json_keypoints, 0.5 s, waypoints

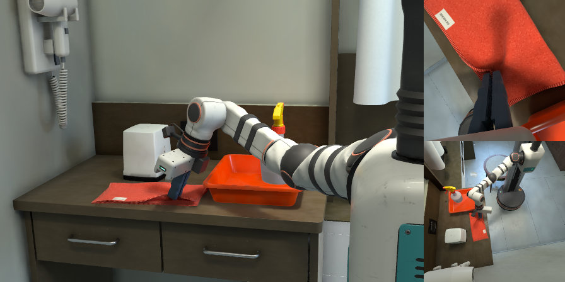R 509 -533 813, 40 -9 -91, -26 -97 -2, 3. Camera 130 547 1204, 25 -94 -23, -97 -25 -3
{"arm": {"points": [461.4, -522.9, 922.9, 511.9, -522.1, 813.5, 506.0, -544.6, 813.0]}}

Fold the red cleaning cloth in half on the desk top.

{"arm": {"points": [461.5, -523.4, 926.3, 515.8, -509.5, 817.3, 503.1, -557.2, 816.1]}}
